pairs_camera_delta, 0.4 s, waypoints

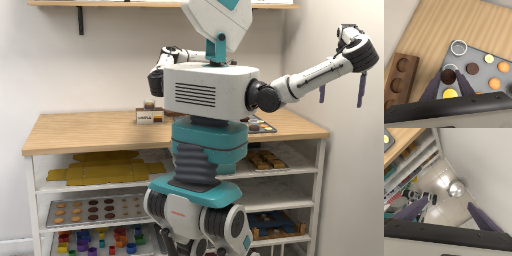R 566 -100 1588, -1 96 27, 84 16 -53, 128. L 203 -138 2241, 25 85 47, 68 20 -71, 48. Base. Camera 560, 1 -96 -27

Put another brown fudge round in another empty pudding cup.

R: position x=+0 y=+0 z=+0 | L: position x=+14 y=+14 z=+8 rotation rx=+0.2 ry=+0.1 rz=+0.0 grip=-2 | base forward=+0 left=+0 turn_left=+0.0
